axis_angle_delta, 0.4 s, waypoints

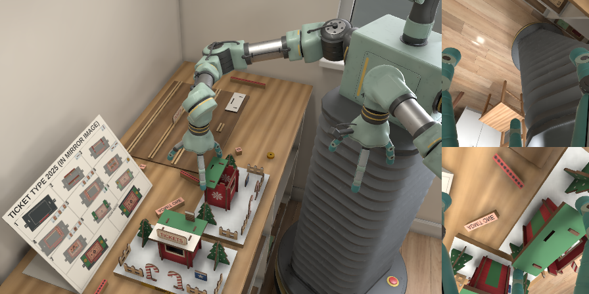R 512 -315 134, 4 -5 -100, -50 87 -6, 142, tips 0 -90 142, 73 46 144, -72 47 144. L 310 89 317, 0 0 -100, 0 -100 0, 142, tips 0 82 147, 71 -41 147, -71 -41 147. Base. Camera 1062 436 1053, -48 -56 -67, -76 65 0

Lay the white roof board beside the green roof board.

right position: -0.1 -0.2 1.2; thumb: 0.0 0.0 0.0; index: 0.4 -0.1 -0.2; middle: -0.5 -0.2 -0.1
left position: 0.0 0.0 0.0
base: 0.0 0.0 0.0
